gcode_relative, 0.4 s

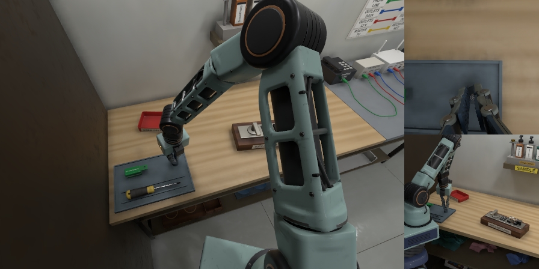R 393 355 53, 14 15 -98, 70 -72 -1, 9. Base. Head 12 51. Camera -6 151 736, 61 13 -78, 21 -98 0

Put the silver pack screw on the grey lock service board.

G91 G1 X-0.1 Y-0.1 Z-4.6 A0.0 B0.0 C0.0 S0.0
